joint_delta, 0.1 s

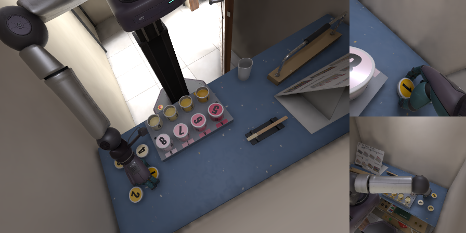R joints 62 87 31 74 40 6 -109, 542 -298 16, 0 0 -100, 100 9 0, 54, tips 16 15 125, 23 85 126, 6 83 125, -10 40 65, -21 40 58. Torso joints 876. Base. Camera 733 -88 697, -47 -2 -88, 43 87 -25

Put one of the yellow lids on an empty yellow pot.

R499499498499500504501501t500497500i501497500m500501501r500500501l500499501 B500500500
